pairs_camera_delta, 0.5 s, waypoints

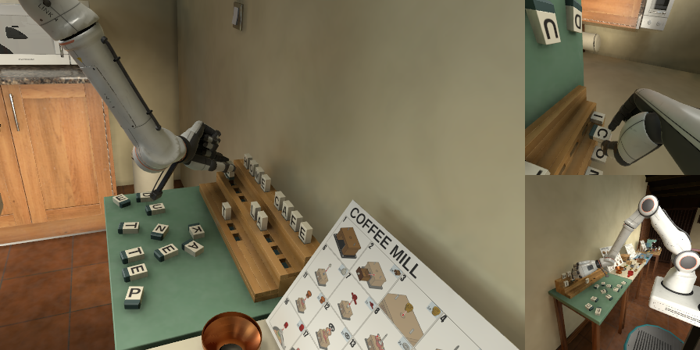R -105 -34 1114, 76 26 60, -43 -49 76, 12, tips 22 42 177, 22 88 178, 9 64 89, -15 60 80, -31 60 72. Base. Camera 620, 8 -89 -46

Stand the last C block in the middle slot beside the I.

position x=+6 y=+4 z=+7 rotation rx=+3.0 ry=+2.8 rz=+0.1 grip=-12 thumb thumb_x=+1 thumb_y=+8 thumb_z=-2 index index_x=+1 index_y=-7 index_z=-2 middle middle_x=+0 middle_y=+0 middle_z=+0 ring ring_x=+0 ring_y=+0 ring_z=+0 little little_x=+1 little_y=-1 little_z=+1 | base forward=+0 left=+0 turn_left=+0.0
